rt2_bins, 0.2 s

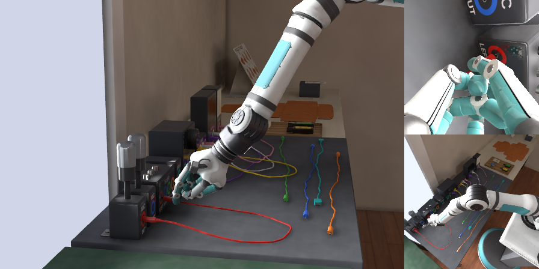R 732 307 39, 65 -1 -76, 23 -95 20, 14, tips 0 15 123, 8 -6 148, 2 10 148, 16 -12 101, 23 8 79. Base. Camera 407 1730 519, 18 -96 -21, -98 -19 0

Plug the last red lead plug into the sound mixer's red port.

0 132 128 129 128 128 128 224 128 128 128 128 128 128 128 128 128 128 128 128 128 128 128 128 128 128
